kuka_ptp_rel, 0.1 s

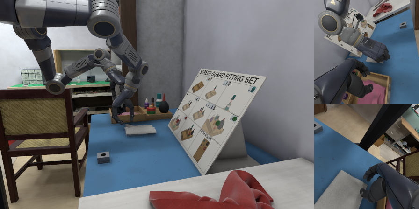R joints -6 84 -124 50 -50 74 52, 460 15 44, 23 -3 -97, -96 12 -24, 29, tips 15 25 124, 23 69 125, 6 69 125, -10 41 65, -22 39 59. L joints 60 29 -70 108 46 -82 -24, 444 145 116, 0 0 -100, -68 74 0, 27, tips 15 -26 124, 24 -68 125, 6 -68 125, -10 -40 66, -21 -39 59. Torso joints 625. Base. Camera 363 -831 310, 27 94 -23, 96 -27 0

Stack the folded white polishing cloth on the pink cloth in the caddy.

R: PTP_REL {A1 1.66, A2 0.45, A3 0.52, A4 0.04, A5 1.48, A6 -0.06, A7 3.28}
R: GRIP(28.1)
L: GRIP(28.7)
